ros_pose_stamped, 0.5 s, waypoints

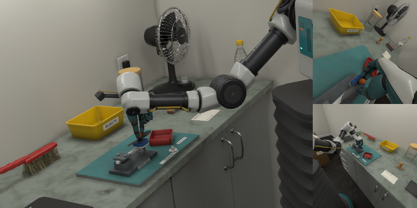R 551 -294 107, 0 0 -100, -29 -96 0, 25, tips 14 27 124, 24 66 125, 6 67 125, -10 41 66, -21 39 60. Base. Camera 709 1344 742, -13 -94 -31, -97 18 -14
pose: {position: {x: 0.5510, y: -0.2938, z: 0.1069}, orientation: {x: 0.989, y: -0.148, z: 0.002, w: 0.000}}
gripper: {position: 0.0248}
thumb: {thumb_x: 0.0145, thumb_y: 0.0269, thumb_z: 0.1243}
index: {index_x: 0.0239, index_y: 0.0664, index_z: 0.1253}
middle: {middle_x: 0.0062, middle_y: 0.0670, middle_z: 0.1253}
ring: {ring_x: -0.0096, ring_y: 0.0406, ring_z: 0.0664}
little: {little_x: -0.0213, little_y: 0.0387, little_z: 0.0597}
base: {forward: 0.0000, left: 0.0000, turn_left: 0.000}

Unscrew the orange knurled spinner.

pose: {position: {x: 0.5505, y: -0.2942, z: 0.1071}, orientation: {x: 0.970, y: -0.242, z: -0.001, w: 0.001}}
gripper: {position: 0.0250}
thumb: {thumb_x: 0.0144, thumb_y: 0.0270, thumb_z: 0.1243}
middle: {middle_x: 0.0063, middle_y: 0.0671, middle_z: 0.1256}
little: {little_x: -0.0212, little_y: 0.0386, little_z: 0.0597}
base: {forward: -0.0001, left: 0.0000, turn_left: 0.000}
